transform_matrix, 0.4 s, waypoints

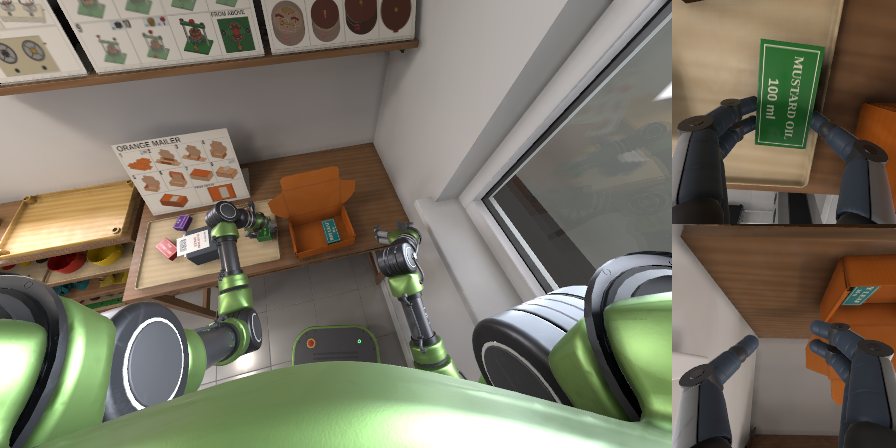R 466 -198 992, 70 13 -71, -26 96 -8, 55, tips 0 -37 145, 12 35 146, -12 35 147. L 537 276 860, 20 4 -98, 20 -98 0, 49, tips 0 33 144, 12 -33 146, -12 -33 146. Base. Head -2 60. Camera 99 -2 1665, 50 -2 -87, -3 -100 0
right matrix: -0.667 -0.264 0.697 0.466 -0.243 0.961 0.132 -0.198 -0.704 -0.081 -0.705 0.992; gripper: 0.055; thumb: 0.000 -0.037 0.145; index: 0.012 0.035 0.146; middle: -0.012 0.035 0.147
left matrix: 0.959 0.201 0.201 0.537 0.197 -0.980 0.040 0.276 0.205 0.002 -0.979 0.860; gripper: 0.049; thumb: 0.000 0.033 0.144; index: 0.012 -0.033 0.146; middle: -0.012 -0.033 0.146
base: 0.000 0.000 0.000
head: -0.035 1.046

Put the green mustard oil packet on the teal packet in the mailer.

right matrix: -0.666 -0.264 0.697 0.465 -0.243 0.961 0.132 -0.198 -0.705 -0.081 -0.705 0.993; middle: -0.012 0.036 0.147
left matrix: 0.957 0.206 0.203 0.515 0.202 -0.978 0.040 0.257 0.207 0.002 -0.978 0.937; gripper: 0.034; thumb: 0.000 0.006 0.136; index: 0.012 -0.010 0.140; middle: -0.012 -0.009 0.140
head: -0.037 1.044
